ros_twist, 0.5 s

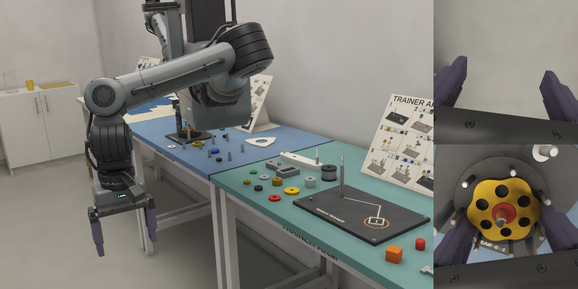R -38 -642 49, 0 0 -100, -77 64 0, 85. L 349 600 172, 0 0 -100, 99 13 0, 94. Base. Camera 359 1403 601, -24 -92 -30, -96 27 -7

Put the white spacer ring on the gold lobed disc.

right_twist: {linear: {x: 0.001, y: -0.001, z: 0.011}, angular: {x: 0.00, y: 0.00, z: 0.00}}
right_gripper: {position: 0.094}
left_twist: {linear: {x: 0.000, y: 0.000, z: 0.000}, angular: {x: 0.00, y: 0.00, z: 0.00}}
left_gripper: {position: 0.094}
cmd_vel: {linear: {x: 0.000, y: 0.000}, angular: {z: 0.000}}
